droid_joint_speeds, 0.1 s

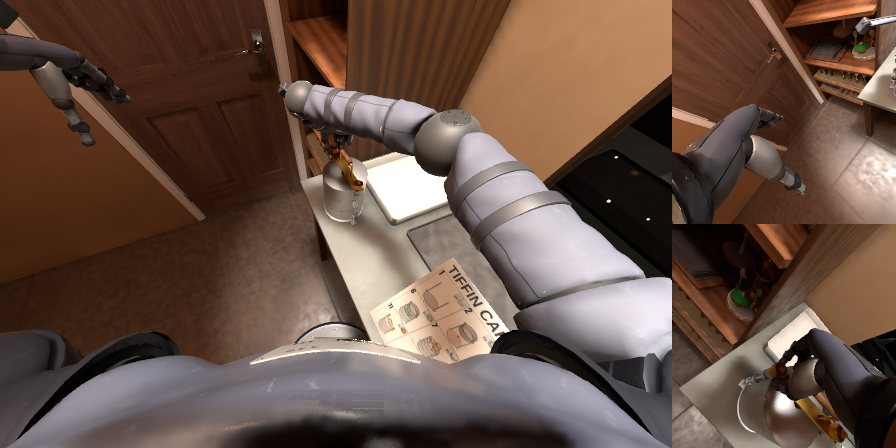R joints 84 -6 -96 48 53 -91 106, 666 1 1010, 0 0 -100, 66 -75 0, 10, tips 15 28 125, 17 63 126, 6 45 69, -10 42 62, -22 41 55. L joints 62 77 -29 112 78 -91 28, 479 401 1243, 0 0 -100, -100 0 0, 96, tips 15 12 123, 21 -106 124, 4 -106 125, -13 -107 122, -28 -104 102. Torso joints 789. Base. Camera 117 0 1484, 51 0 -86, 0 -100 0

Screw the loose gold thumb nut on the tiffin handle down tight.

[0.00, 0.00, 0.00, 0.02, 0.00, -0.01, 0.01, 0.85, 0.001, -0.032, -0.002, 0.000, 0.031, -0.001, 0.000, 0.000, 0.000, 0.000, 0.000, 0.000, 0.000, 0.000, 0.000, -0.01, 0.01, 0.00, 0.01, 0.01, 0.01, 0.00, 0.00, 0.000, 0.000, 0.000, 0.000, 0.000, 0.000, 0.000, 0.000, 0.000, 0.000, 0.000, 0.000, 0.000, 0.000, 0.000, 0.000, 0.000, 0.000, 0.00]
